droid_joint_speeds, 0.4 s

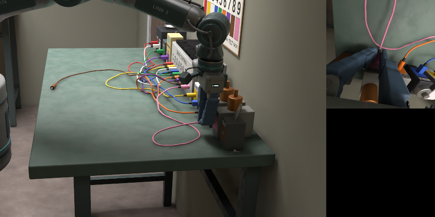R joints 40 65 44 4 73 -26, 616 -465 43, 2 7 -100, 26 96 7, 10. Torso joints 137. Base. Camera 5 -1450 520, 41 84 -36, 90 -43 4

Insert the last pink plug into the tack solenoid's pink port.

[-0.02, 0.14, -0.28, 0.00, 0.14, 0.03, 1.00, 0.000, 0.000, 0.000, 0.000]
